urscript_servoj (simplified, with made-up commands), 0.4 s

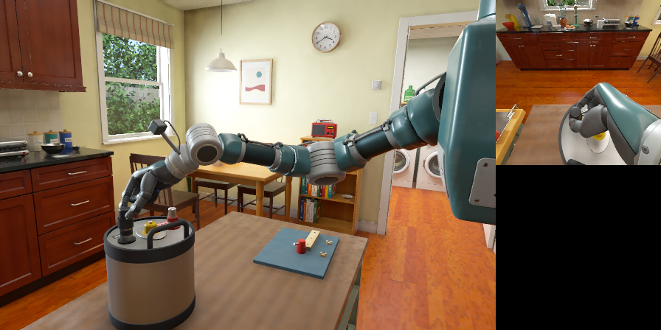R joints 58 21 -61 86 30 -61 88, 677 68 1076, 16 57 -81, 96 -28 0, 10, tips 16 30 124, 15 65 125, 6 45 62, -10 43 56, -22 42 51. Torso joints 829. Base. Camera 147 521 1310, 46 -87 -19, -88 -47 2
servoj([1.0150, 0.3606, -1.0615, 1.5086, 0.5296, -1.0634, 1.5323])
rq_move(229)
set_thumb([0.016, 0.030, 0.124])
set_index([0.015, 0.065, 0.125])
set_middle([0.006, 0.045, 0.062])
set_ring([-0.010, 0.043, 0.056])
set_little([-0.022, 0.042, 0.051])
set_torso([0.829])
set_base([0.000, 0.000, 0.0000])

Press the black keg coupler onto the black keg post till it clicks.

servoj([1.0059, 0.3599, -1.0630, 1.5017, 0.5226, -1.0523, 1.5319])
rq_move(255)
set_thumb([0.017, 0.046, 0.119])
set_index([0.017, 0.050, 0.121])
